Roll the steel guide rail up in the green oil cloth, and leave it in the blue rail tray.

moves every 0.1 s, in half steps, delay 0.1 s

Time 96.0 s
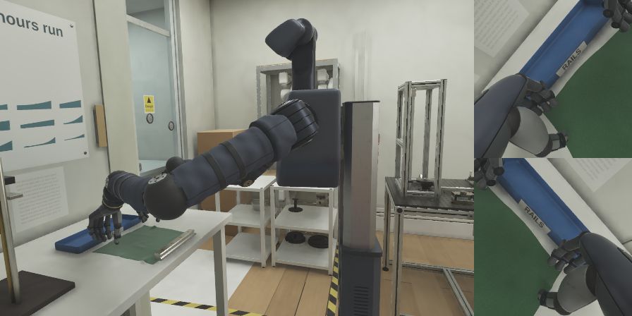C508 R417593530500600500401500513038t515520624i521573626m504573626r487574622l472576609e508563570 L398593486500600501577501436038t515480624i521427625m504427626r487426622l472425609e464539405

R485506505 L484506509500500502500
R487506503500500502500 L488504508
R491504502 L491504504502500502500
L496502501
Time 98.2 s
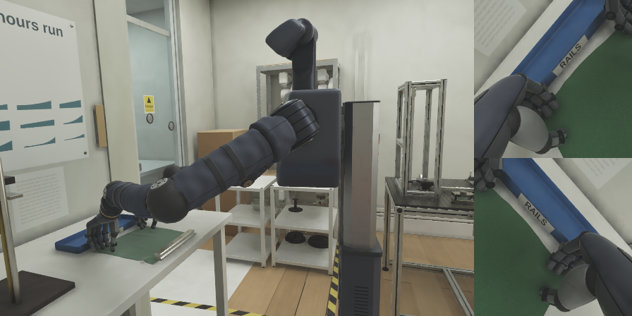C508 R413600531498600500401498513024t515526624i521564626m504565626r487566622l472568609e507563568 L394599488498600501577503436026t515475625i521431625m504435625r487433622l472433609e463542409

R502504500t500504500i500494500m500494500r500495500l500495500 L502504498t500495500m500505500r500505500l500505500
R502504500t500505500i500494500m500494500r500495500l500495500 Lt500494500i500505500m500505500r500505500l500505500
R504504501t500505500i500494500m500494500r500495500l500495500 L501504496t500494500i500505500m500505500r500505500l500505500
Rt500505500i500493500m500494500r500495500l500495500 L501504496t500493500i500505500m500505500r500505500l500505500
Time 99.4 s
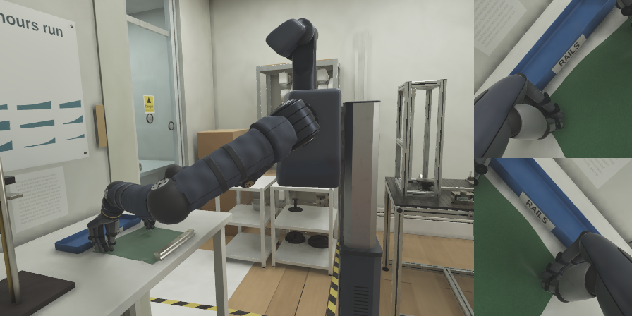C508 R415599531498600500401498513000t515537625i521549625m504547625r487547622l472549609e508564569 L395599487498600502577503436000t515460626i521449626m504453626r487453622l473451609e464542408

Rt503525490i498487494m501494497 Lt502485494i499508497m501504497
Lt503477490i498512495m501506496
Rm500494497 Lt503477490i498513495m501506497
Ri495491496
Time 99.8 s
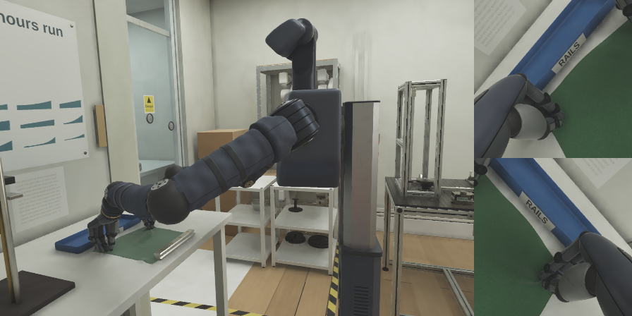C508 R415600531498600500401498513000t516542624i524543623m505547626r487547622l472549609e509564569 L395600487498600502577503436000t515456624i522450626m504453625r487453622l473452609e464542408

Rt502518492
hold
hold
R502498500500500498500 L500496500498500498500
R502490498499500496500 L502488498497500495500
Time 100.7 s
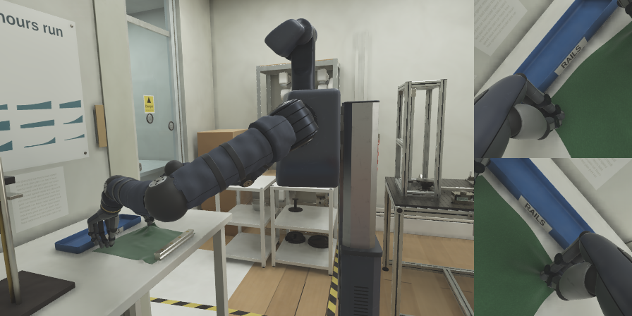C508 R416595530499600500401500513000t514545622i524544624m503548626r487547622l472549609e508563569 L396595486500600500577500436000t515456624i523451625m504454625r487453622l473452609e463541407

L500500500
hold
Lt501493498i499502499m500500499
Lt501494499i500501500m500501500
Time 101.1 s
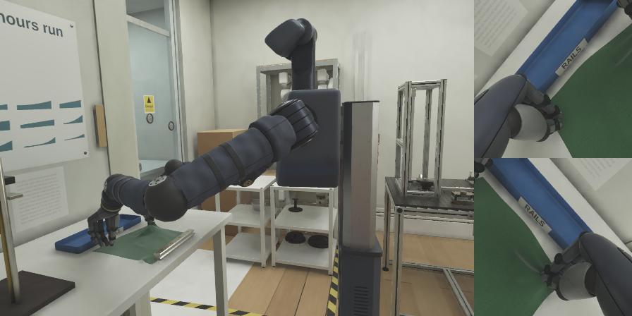C508 R416595530500600500401500513000t514545622i524544624m503548626r487547622l472549609e508563570 L397595486500600500577500436000t514460625i521451625m504450625r487449622l473448609e464540406

hold
L500500502t502497499i500498500m500498500r500498500l499497500
L499500506t501510501i501487502m500487502r499487501l498487502
L500498508t501524500i501473501m500475502r500476501l498477502
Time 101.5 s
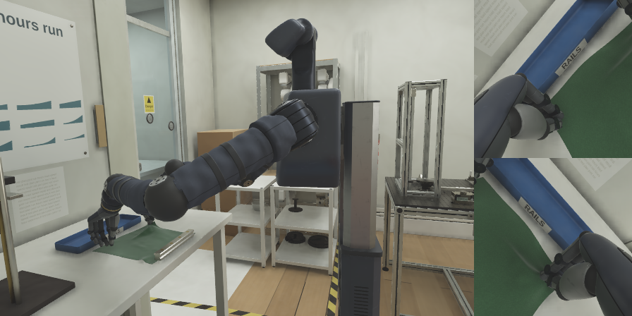C508 R416595530500600500401500513000t514545622i524544624m503548626r487547622l472549609e508563570 L397595486500600500577500436000t514459625i521450626m504448625r487447622l472446609e463540407

L502496513t501528499i501471500m500475500r500475500l500476500
L501496515502500502500i499481498m500485498r501485499l501484499
L499496514i499490498m500491498r501491499l502490498
L500498512
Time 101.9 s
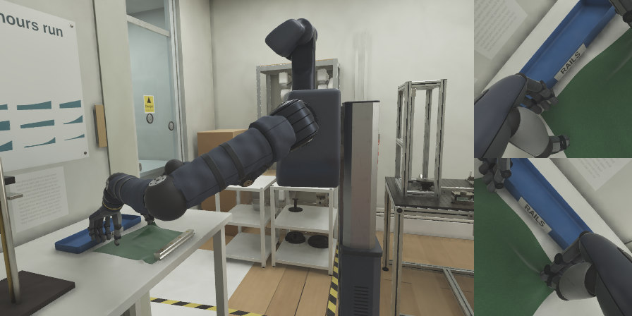C508 R416595530500600500401500513000t514545622i524544624m503548626r487547622l472549609e508563570 L397594489499600501577501436050t515487624i521421626m504422625r487421622l472419610e463541408

L498498510m500497500
L501498506
hold
hold
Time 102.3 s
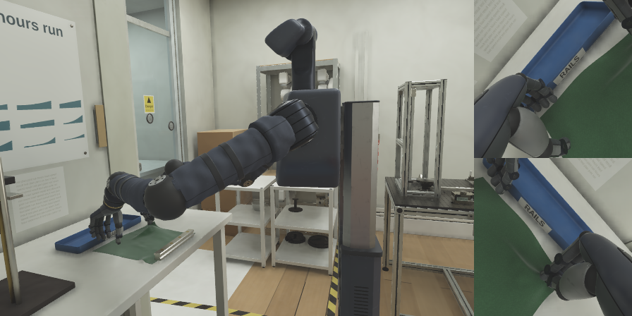C508 R416595530500600500401500513000t514545622i524544624m503548626r487547622l472549609e508563569 L396594491499600501577501436056t515489624i521418625m504418625r488418622l473415609e462541410

L500500500
L500504500
L500512502
L500518500e500500502
L500518500
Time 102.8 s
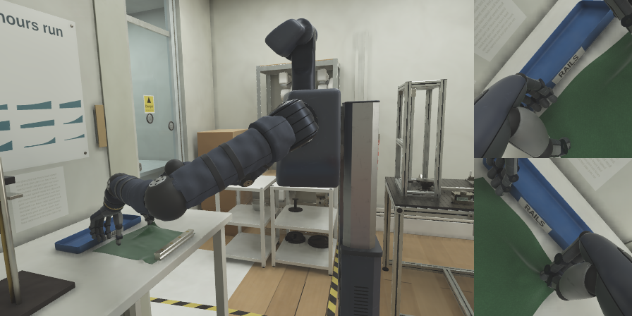C508 R416595530500600500401500513000t514545622i524544624m503548626r487547622l472549609e508563570 L396595491499600501577501436056t515489624i521418625m504418625r488418622l473415609e463541410

L500516500
L502518500
L500514500
L500508500
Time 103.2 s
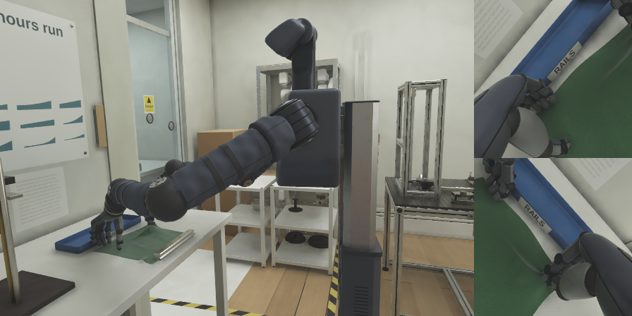C508 R416595530500600500401500513000t514545622i524544624m503548626r487547622l472549609e508563570 L396599491499600501577501436056t515489624i521418625m504418625r488418622l473415609e463542411

L500506500
hold
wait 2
L502504498t500494500i500505500m500505500r500505500l500505500
hold
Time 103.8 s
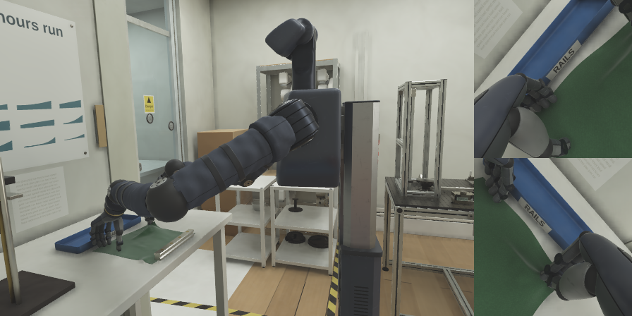C508 R416595530500600500401500513000t514545622i524544624m503548626r487547622l472549609e508563570 L396600491499600501577501436056t515489624i521418625m504418625r488418622l473415609e463542411

L505504497i500505500m500505500r500505500l500505500
L505504497t500495500i500505500m500505500r500505500l500505500
L505504497i500505500m500505500r500505500l500505500
L505504497t501496500i500505500m500505500r500505500l500505500
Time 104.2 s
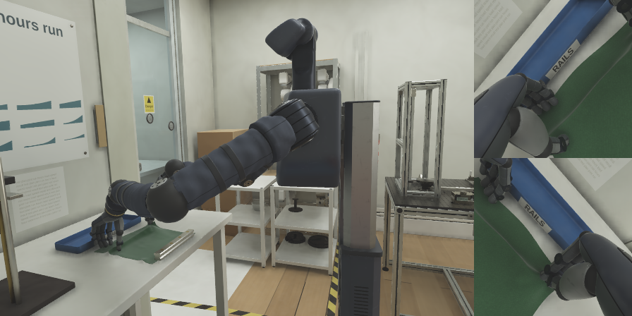C508 R416595530500600500401500513000t514545622i524544624m503548626r487547622l472549609e508563570 L397600490499600501577501436045t514484624i521424625m504424625r488424622l473422609e463542410

L505504495t501496500i500505500m500505500r500505500l500505500
L505504495t501496500i500505500m500505500r500505500l500505500
L505504495t501496500i500505500m500505500r500505500l500505500
L505504497t500496500i500505500m500505500r500506500l500505500
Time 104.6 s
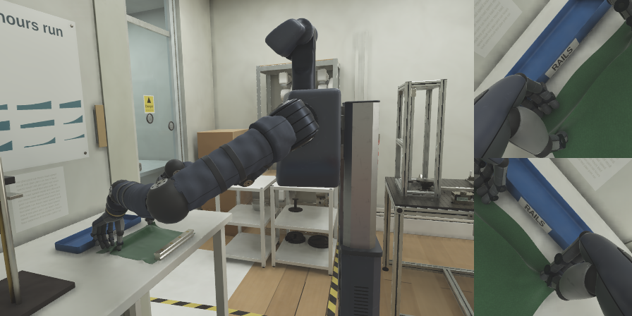C508 R416595530500600500401500513000t514545622i524544624m503548626r487547622l472549609e508563570 L398600490499600501577501436034t515480624i521430625m504431625r488431622l473429609e464542409

L505504497t500496500i500505500m500505500r500505500l500505500
L505504497t500496500i500505500m500505500r500506500l500505500
L505504495t501496500i500505500m500505500r500506500l500505500
L505504495t501496500i500505500m500505500r500506500l500505500
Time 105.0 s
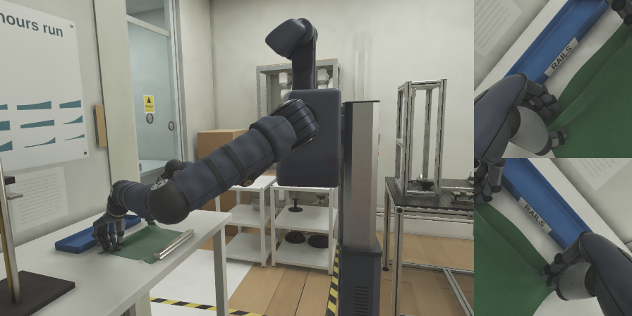C508 R416595530500600500401500513000t514545622i524544624m503548626r487547622l472549609e508563570 L399600489499600501577502436023t514475624i521437625m504437625r488438622l473435609e464542408

L505504495t501496500i500505500m500505500r500506500l500505500
L505504495t501496500i500505500m500505500r500506500l500505500
L505504495t500496500i500505500m500505500r500506500l500505500
Lt500496500i500505500m500505500r500506500l500505500
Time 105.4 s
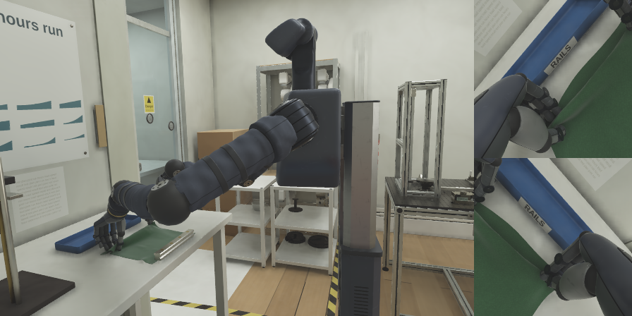C508 R416595530500600500401500513000t514545622i524544624m503548626r487547622l472549609e508563570 L400600488499600501577502436012t515471624i521443625m504444625r488446622l472442609e465543407

L503504496t500496500i500505500m500505500r500506499l500505500
L503504496t500495500i500505499m500505500l500505500
L503504496t500495500i500505499m500505500l500504500
L502502498t500495500
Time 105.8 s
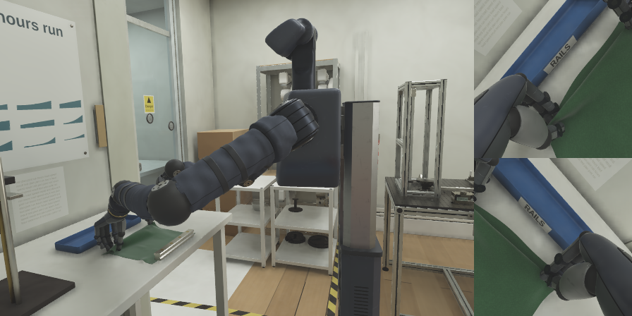C508 R416595530500600500401500513000t514545622i524544624m503548626r487547622l472549609e508563570 L400600488499600501577502436001t515466624i521450625m504451625r488453621l472448609e465543406

L502496498t500495500i500503499
L502490498498500498500t500494500
L505478497t500493500
L507470497i499501499
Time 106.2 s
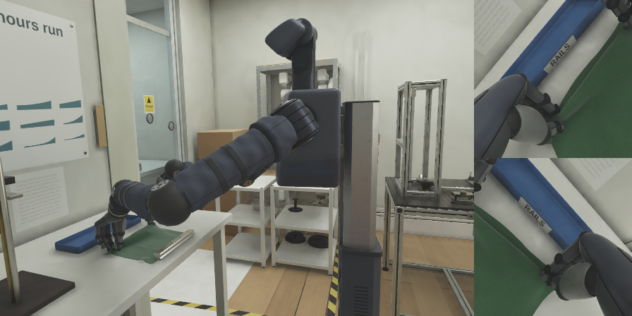C508 R416595530500600500401500513000t514545622i524544624m503548626r487547622l472549609e508563570 L401599487500600501577501436000t515464625i522450625m504453626r488453621l472451609e465542405

L507478497t501488496i499506498m500503498
Lt502481492i498511496m501506497
Lt503476489i498515494m501508496
hold
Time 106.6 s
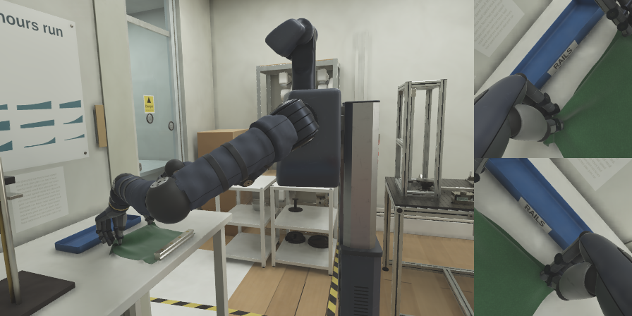C508 R416595530500600500401500513000t514545622i524544624m503548626r487547622l472549609e508563570 L402595487500600500577500436000t515461625i521450626m504452626r488453621l472451609e465541404

hold
L500500500
hold
R504496499 L502496498
R511486496 L509488496
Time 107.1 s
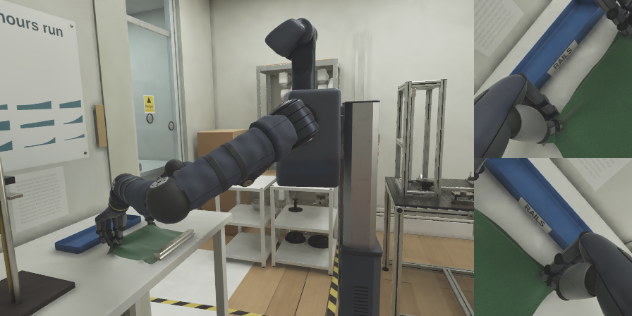C508 R416595530500600500401500513000t514545622i524544624m503548626r487547622l472549609e508563569 L402595487500600500577500436000t513462625i517450625m504453626r488453621l472451609e465541404

R520472494500500498500 L518476493498500500500
R531456488499500496500 L527464487497500495500
R540442482496500491500 L534454482497500493500
R545436481495500487500e484484507 L540448482496500491500
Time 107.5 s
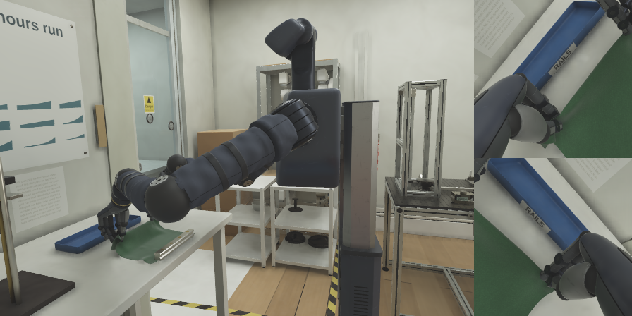C508 R420589528501600499401501513000t514546622i524544624m503548626r487547622l472549609e508563570 L405590485501600499577499436000t513462625i517450625m504453626r488453621l472451609e465539401

R547434479495500487500e477468522 L545444481494500489500e499468475
R554438476495500487500e475454534 L547446481495500487500e501466476
R561444474495500485500e479460524 L551448480495502485500
R569452471493500482500e482466519 L558454475493500484500
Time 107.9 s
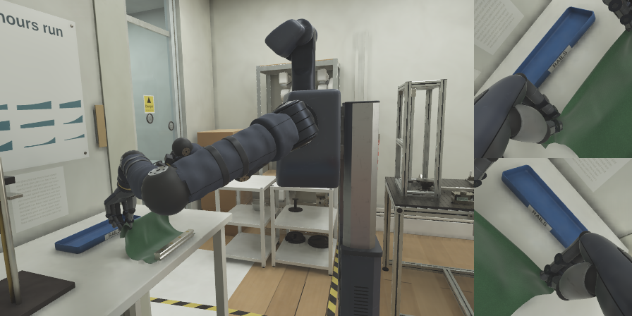C508 R431575523509599495401510513000t514546622i524544624m503548626r487547622l472549609e504557574 L415579481508600496577491437000t513462625i517450625m504453626r488453621l472451609e466533395

R574458466493500482500e485474511 L563460472493500484500
R579464465493498482500e487472514 L565466470493500482500
R579472465493498482500e486466518 L567474471491500482500
R578482467492500480500e488466520 L567482471491500482500
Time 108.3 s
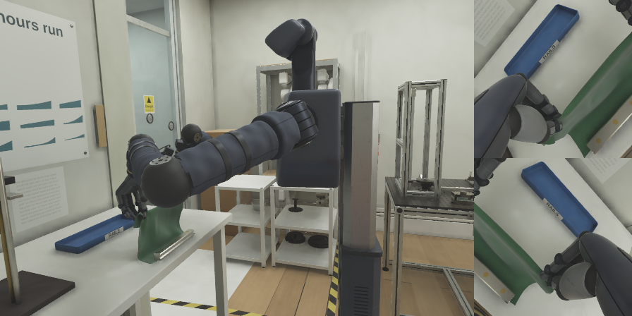C508 R447566516521597491403522512000t514546622i524544624m503548626r487547622l472549609e501551578 L429570475519598492575480437000t513462625i517450625m504453626r488453621l472451609e468528390

R576492469492500480500e491470516 L567490473492500480500
R573502470492500480500e495476515 L565500472492500478500
R570510469492500478500e496478518 L561508474492502480500
R565518470490500478500e497478516 L558514475492502480500
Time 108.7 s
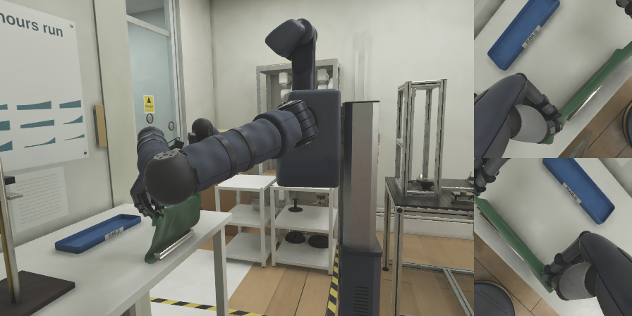C508 R464564510533593485407535511000t514546622i524544624m503548626r487547622l472549609e499544582 L444567468533593486572466439000t513462625i517450625m504453626r488453621l472451609e471525385

R561526474492500480500e499480516 L554522476492500480500
R554540476493500482500e503490515 L547532479491500482500
R540554482495500487500e512510511 L536542485493500486500
R524566491495500493500e521528508 L522554490496500491500
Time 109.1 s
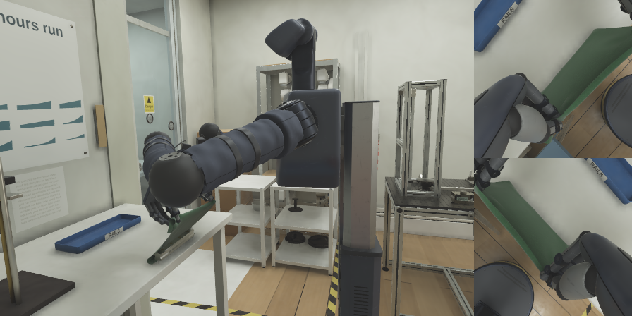C508 R477569503546587481413548508000t514546622i524544624m503548626r487547622l472549609e499541585 L456572463545587480566453441000t513461625i517450625m504453626r488453621l472451609e474526381

R511566496 L511556496
R504558499 L504550499
R502540498 L500534500
R502518500 L500516500
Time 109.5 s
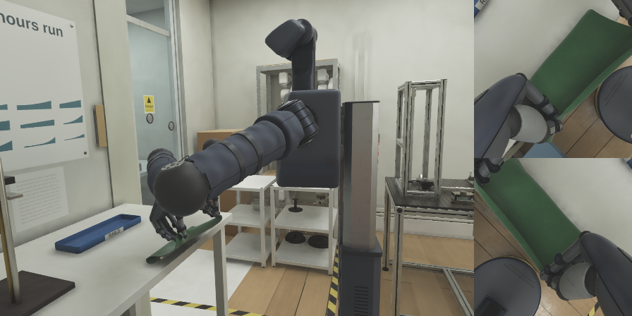C508 R481583502548585479414551507000t514546622i524544624m503548626r487547622l472549609e503547586 L459583462549585479564449442000t513461625i517450625m503453626r488453621l472451609e476530381

hold
R500500500
L500500500
Rt503514494i495493497m501494496r500501500l500501500 Lt504477491i502513495m501506496r500499501
Rt502503498i497501500m501504499r499509501l498508502 Lt503489496i503504499m500496499r499491502l498493501
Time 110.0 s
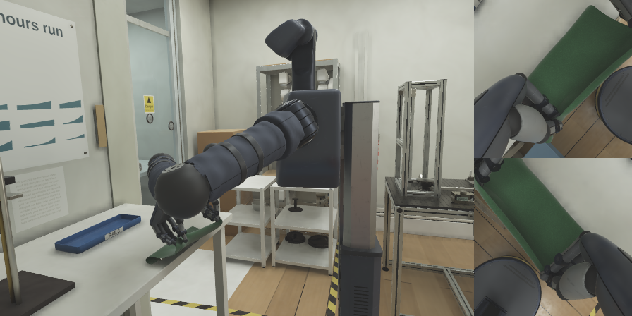C508 R481585502548585479414551507000t514546622i524544624m503548626r487547622l472549609e504548586 L459585462548585479564449442000t513461625i517450625m503453626r488453621l472451609e476530381

Rt502483502i499518503m500517500r498525502l497519502 Lt502509499i503484501m500483500r499475503l497480502
Rt504470503i501528502m499525501r500530501l500525500 Lt501522500i502473500m501475500r499474501l500474500
Ri500527501m500523500r501520499l502521499 Lt501526500i501474499r501479498
Ri499518499m501515499 Lt500516500i500485499m500485499
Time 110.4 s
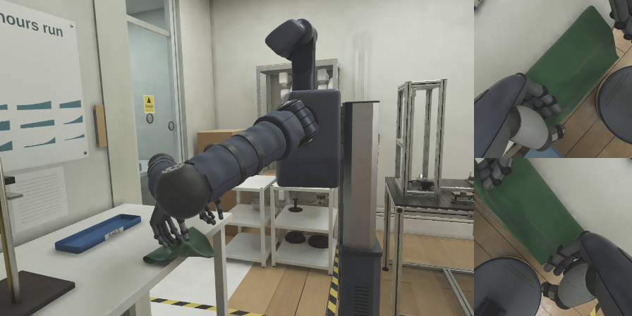C508 R481585502548585479414551507027t515525625i522566626m503568626r486574623l471571611e504548586 L459585462548585479564449442029t515475625i521431626m504432626r487428624l470428611e476530381

Rr501503499l501506499 Ll501494499
Lt500501500
Lm500499500
hold
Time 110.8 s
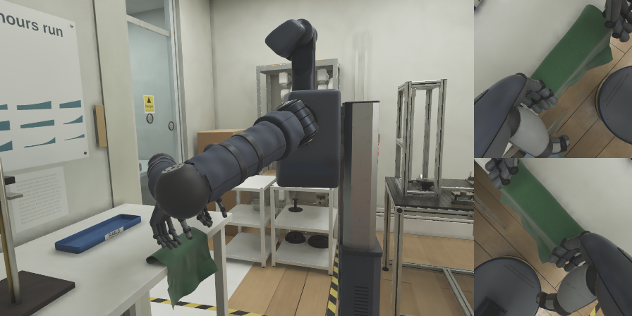C508 R481585502548585479414551507048t515516625i521578626m504579625r488579622l472580609e504548586 L459585462548585479564449442049t515485624i521421625m504422625r488421622l472420609e476530381

hold
hold
R500498500 L500498500
R500490500 L500490500
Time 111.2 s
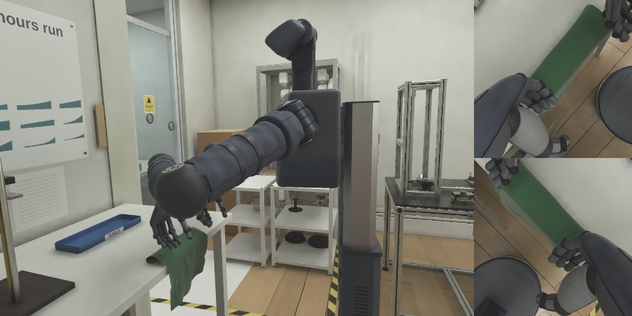C508 R481585502548585479414551507048t515516625i521578626m504579625r488579622l472580609e504548586 L459585462548585479564449442049t515485624i521421625m504422625r488421622l472420609e476530381

R500480500501500504500 L500482500502500502500
R496472501504500509500 L498472502504500509500
R487470502505500513500 L493470507505500513500
R471482504508500520500 L479482512510500520500
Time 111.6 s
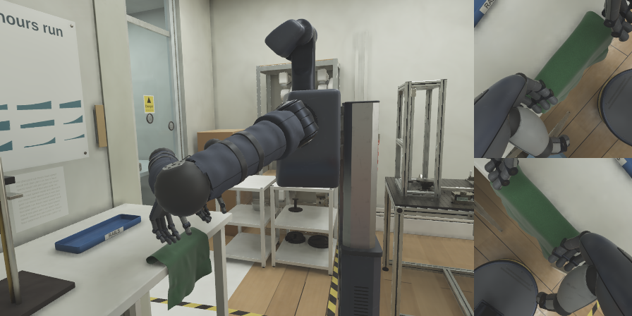C508 R480581502544587480412547509048t515516625i521578626m504579625r488579622l472580609e503546586 L458581462545587480566453441049t515485624i521421625m504422625r488421622l472420609e476529380

R454498507513500527500 L468498516513500527500
R445508507514500529500 L461508519512500531500
R445510507514500531500 L461510519514500531500
R447510508514500531500 L463510519514500531500
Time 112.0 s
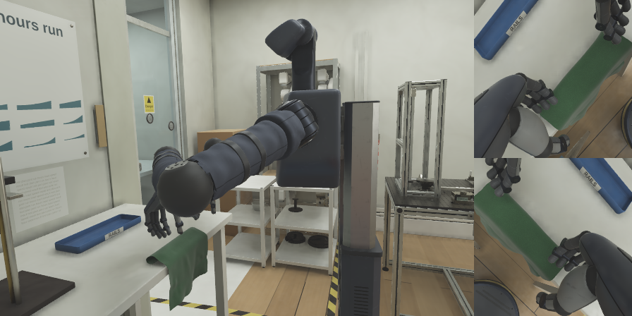C508 R469581504526596489405528512048t515516625i521578626m504579625r488579622l472580609e500543584 L450581466526596488573473438049t515485624i521421625m504422625r488421622l472420609e478529379

R451512508512500531500 L465512519514500531500
R460522508511500527500e496496497 L470524516511500527500
R470530508510500522500 L477532512510500520500
R480530506507500516500 L486530507507500514500
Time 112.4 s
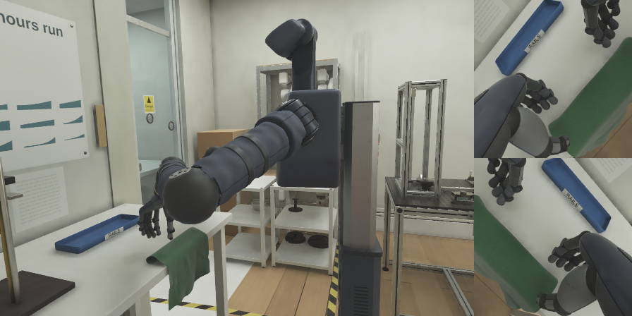C508 R459585506506600498401506513048t515516625i521578626m504579625r488579622l472580609e498541583 L443585470506600497577494436049t515485624i521421625m504422625r488421622l472420609e480532378

R491524502502500509500 L493522503504500509500
R498514502 L498512502
hold
hold
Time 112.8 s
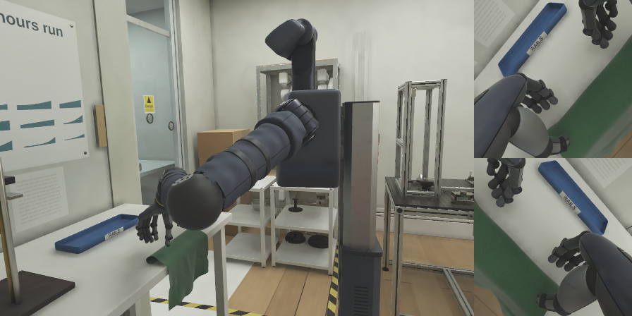C508 R456589507500600500401500513048t515516625i521578626m504579625r488579622l472580609e499543583 L441589471500600500577500436049t515485624i521421625m504422625r488421622l472420609e482534377

hold
R500516500500496500500t500508500i500495500m500495500r500494500l500496500 L502516500500496500500t500495500i500505500m500505500r500505500l501505500
R498534502500494500500 L504534499500492500500
R498540502t500507500i500495500m500495500r500494499l500495500 L504540499t500495500i500505500m500505500r500505500l500505500
R500536500t500506500i500494500m500495500r500494499l500495500 L502536498t500496500i500505500m500505500r500505500l500505500e502508502
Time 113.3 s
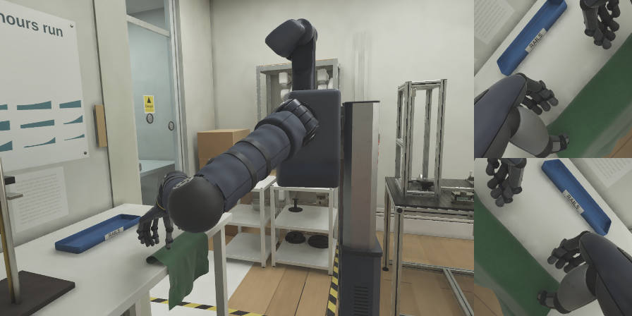C508 R456593507500600500401500511038t515522625i521574626m504575625r488575622l472577609e500544583 L441593471500600500579500438041t515482624i521425625m504426625r488425622l473424609e482536378

R500528500t500505500i500494500m500495500r500495500l500495500 L500530500t500496500i500505500m500505500r500505500l500505500
R500520500t500506500i500494500m500495500r500496500l500495500 L500520500t500496500i500505500m500505500r500505500l500505500
R502512500t500506500i500494500m500495500r500495500l500495500 L500512500t500496500i500505500m500505500r500505500l500505500
Rt500506499i500493499m500495500r500495500l500495500 Lt500496500i500505500m500505500r500505500l500505500
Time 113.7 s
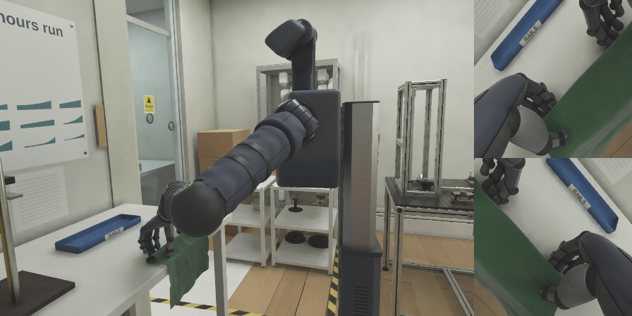C508 R456599507500600500401500511026t515528625i521569626m504569625r488568622l472571609e502547583 L441599471500600500579500439031t515477624i521431625m504432625r488431622l473430609e482538378

R502502500t500507499i500497499m500495500r500495500l500495500 Lt500496500i500506500m500505500r500505500l500505500
Rt500503499m500495500r500495500l500494500 Lt500496500i500506500m500505500r500505500l500505500
Rm500494500r500495500l501494500 Lt500495500i500507499m500505500r500505500l500505500
Ri500498499r500495500l501494500 Lt499493500m500505500r500505500l500505500
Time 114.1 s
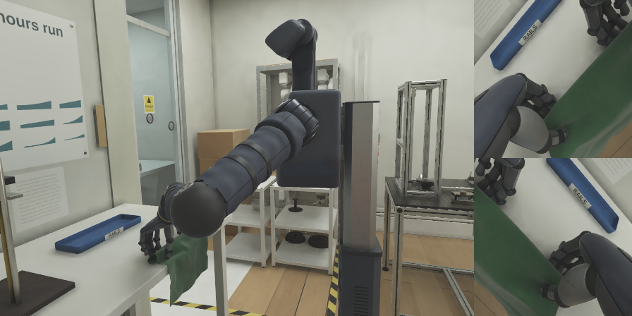C508 R456599507500600500401500511023t516529625i521569626m504565626r488562622l472564609e502548583 L441599471500600500579500439024t516475625i521434626m504437625r488438622l472436609e483538379

Rt500510497i500495499m500497498r500499500l500499500 L502500498t499498500i500504499m500506500r500505500l500505500
Rt502527491i500487496m500493496 Lm500507499r500505500l500505500
Rt504540482i499480493m501489494 Lt500493499i500504499m501503499l500503500
Rt504543479i499477492m501487495 Lt501477494i500512497m501506497
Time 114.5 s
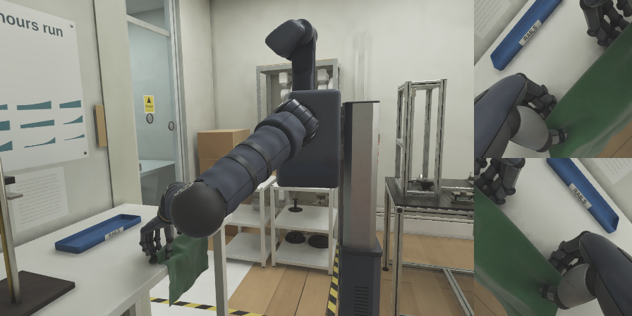C508 R456599507500600500401500511022t516529625i521568625m504564626r488559622l472561609e502548583 L441599471500600500579500439023t515476626i521435626m503441627r488444622l472443609e483538378

Lt503462486i499519493m501510495
Rt504542479 Lt505453477i499526489m501514493
hold
Ri499475492m501485494r500498500
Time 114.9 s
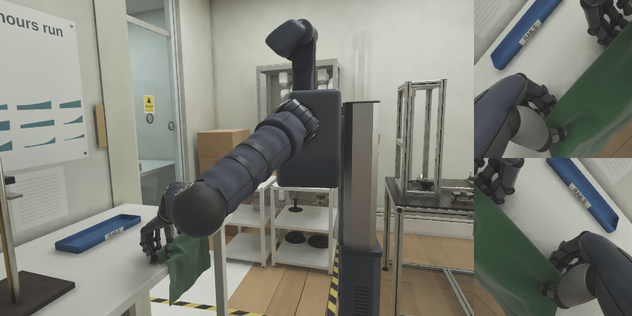C508 R456599507500600500401500511021t517531624i521569626m504565626r488560622l472561609e502548583 L441599471500600500579500439021t516474625i521435626m504440627r488445622l472444609e483538378

Ri499475491l500499500 Lt501455478r500502499l500501500
R500502498500498500500t503541479 Lm500515493
Lt500455478
Li492527489r500502500l500501500
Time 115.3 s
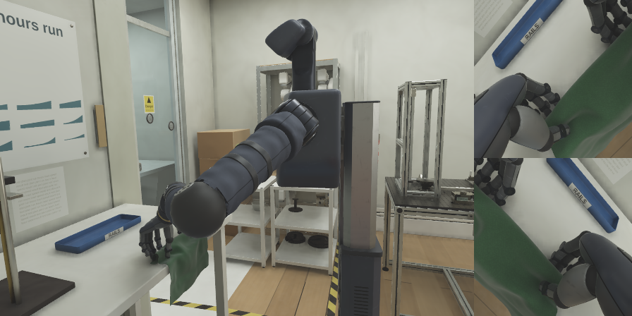C508 R456599507500600500401500510021t518531624i520569626m504565626r487560622l472560609e502547583 L441599470500600500580500440020t521472625i527435626m505440626r488445622l472445609e483538378

R498504500
R498502500502502502500e496494497 L499502504502502502500i497527489
R493500503504504509500 L491498506504504509500
R487496505507504518500 L482496511509504518500
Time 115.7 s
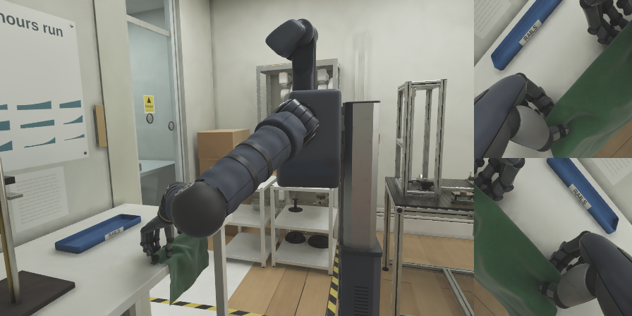C508 R456599507499600501401499510021t518531624i519568626m504565626r487560622l472560609e502547583 L441599470499600500579501438019t520472625i516436626m504440626r487445622l472446609e483538378

R482492507511506527500 L475492513513506527500
R480488508514506531500 L472486515514506531500
R478484508514506533500 L472482515516504534500i500527489r500502499
R478482510514504533500e488494487 L474482515516502534500
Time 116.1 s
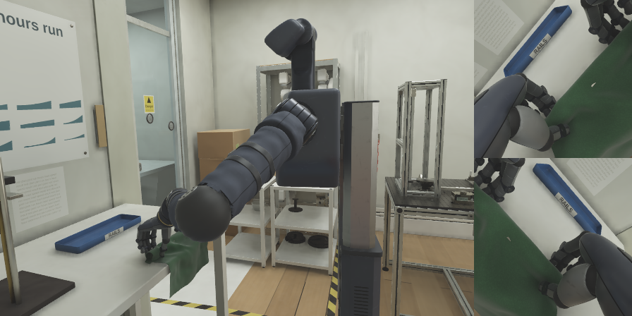C508 R452598509482598508403481513021t518531625i519568626m504565626r487560622l472560609e501548581 L436598473482598508575519436019t521472625i519436626m504440626r487446622l472446609e486540377

R478482508516502534500t503542478 L479484514516502532500t499454477m500515493
R474480509515500536500 L480482516516502534500t497452477i491526490r500502500l500501500
R471478510515500536500 L480482516516502534500m500514494
R471478510516500534500 L480482516516504534500l500502500
